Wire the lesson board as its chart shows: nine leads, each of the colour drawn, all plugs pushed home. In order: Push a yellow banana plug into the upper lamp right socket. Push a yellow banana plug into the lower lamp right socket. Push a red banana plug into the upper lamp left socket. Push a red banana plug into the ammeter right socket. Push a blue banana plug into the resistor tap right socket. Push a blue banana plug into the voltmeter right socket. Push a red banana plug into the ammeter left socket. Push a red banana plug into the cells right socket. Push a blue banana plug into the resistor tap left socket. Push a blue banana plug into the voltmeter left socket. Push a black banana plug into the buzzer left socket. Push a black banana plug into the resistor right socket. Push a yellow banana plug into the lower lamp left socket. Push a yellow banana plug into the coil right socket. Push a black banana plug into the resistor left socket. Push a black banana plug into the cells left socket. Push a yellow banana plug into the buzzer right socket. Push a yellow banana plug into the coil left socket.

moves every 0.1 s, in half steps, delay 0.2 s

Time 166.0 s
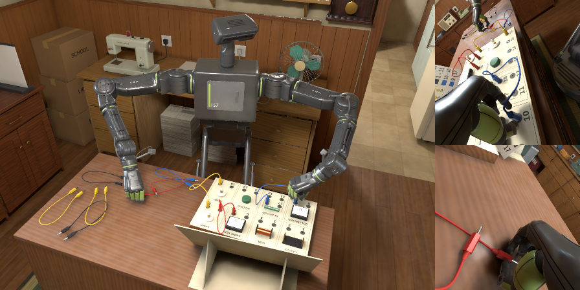C535 R427762522500600500536500407003t517533606i518559608m507543574r490540566l479539560e385675601 L587741509498600502600502491011t515471624i516435626m507457571r490459562l479461557e638672568

Rt501510495m500500497r500500497l501500497 L499436502m499500502r500500502
R500500504t501510495i502490496m500500497r500500497l500500497 L499452502
R500482504t501510496m500500497r500500497 L499476502r500501501l501500501
R500460504m500500497r500500497l500500498 Lr500501501
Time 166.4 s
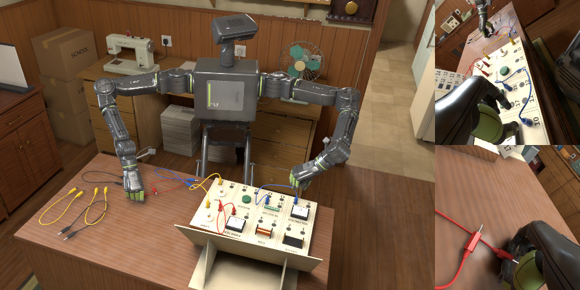C535 R427762522500600500536500407001t518535605i519558606m507543570r490540562l479539556e385675601 L586728509498600502600502491012t514472625i515434626m506457574r490459565l478461559e639668570

R499440502i501490495m500500497r500500497l501501498
R502436501t501512494i501489495m500500497l501501498
R501460503m500500497r500501497l500501498
hold
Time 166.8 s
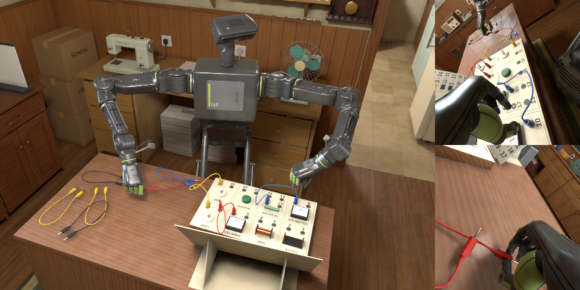C535 R427752522499600500536500407001t517535606i519557607m507544566r490540559l479540553e384673606 L586727509498600502600502491012t514472625i515434626m506457574r490460566l479461559e639668570

R500498500t502512494i502489494m500501498l500501498
hold
Rm500501499r499501499l500501499
hold
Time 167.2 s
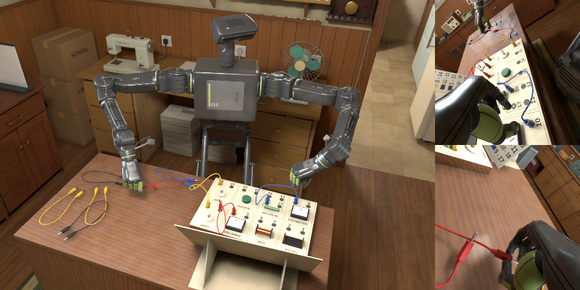C535 R427750522499600500536501407001t517535606i518557607m507544563r490541557l479541551e384673606 L586727509498600502600502491012t514472625i515434626m506457574r490460566l479461559e639668570

hold
L503498503
hold
hold
hold
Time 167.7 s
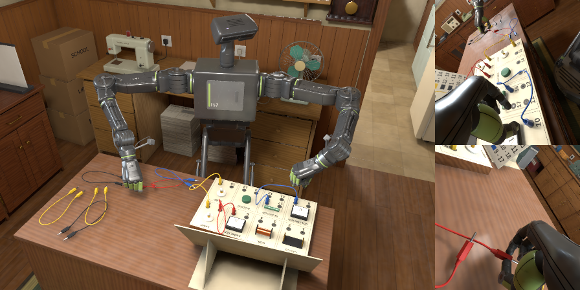C535 R427750522499600500536501407001t518535606i518557607m507545563r490542556l478542551e384673606 L587727509498600502600502491012t514472625i515434626m506457574r490460566l479461559e639668570

R508470506502490496500 L499498502
R517438512502480494500
R524410515503472493500
R530394517506466492500
R532386516507464490500
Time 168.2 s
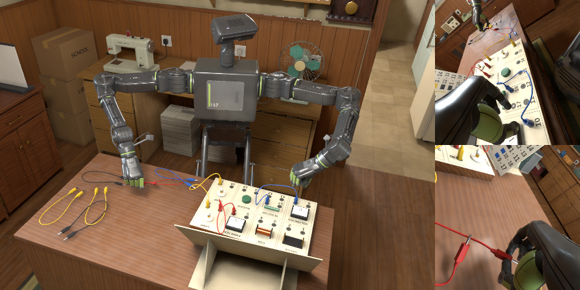C535 R429741524502600502545501411001t518535606i519557607m507545563r490542556l478542551e383671609 L587727509498600502600502491012t514472625i515434626m506457574r490460566l479461559e639668570

R532386516506466492500e504476491
R532384516506470492500e505468485
R533382519507472494500e505470478
R533382519507476494500
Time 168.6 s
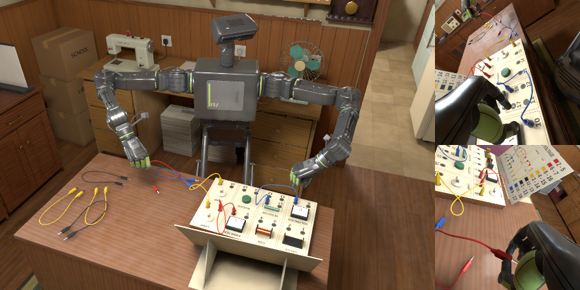C535 R436717527507600506567500425001t518535606i519557607m507545563r490542556l478542551e383667609 L587727509498600502600502491012t514472625i515434626m506457574r490460566l479461559e639668570

R534384517506480496500
R534384517506484496500
R533384519503488497500
R533384519503490497500e516452474
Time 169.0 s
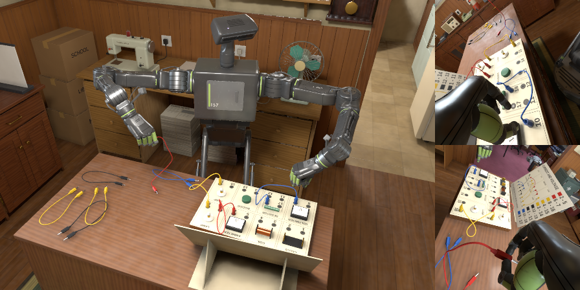C535 R443691532509599512579501438001t518535606i519557607m507545563r490542556l478542551e385660603 L587727509498600502600502491012t514472625i515434626m506457574r490460566l479461559e639668570

R533384519503492499500e518448473
R531390518t501510495i503488493r500501500e522446475
R530398517
R523416517501500498500
